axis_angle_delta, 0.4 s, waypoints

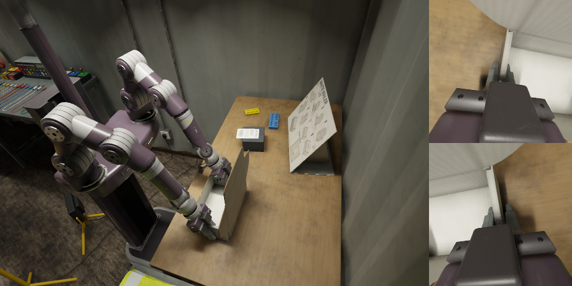R 484 -146 27, 47 -3 -88, -2 -100 2, 24. L 494 99 34, 50 0 -87, -2 -100 -1, 13. Base. Camera 754 -542 928, -33 66 -67, 93 33 -13

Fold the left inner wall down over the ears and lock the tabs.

right position: -0.2 0.1 -0.6; rotation: -0.36 -0.91 -0.19 0.9
left position: -0.1 0.1 -1.6; rotation: 0.83 0.06 0.55 1.6; gripper: 0.0
base: 0.0 0.0 0.0
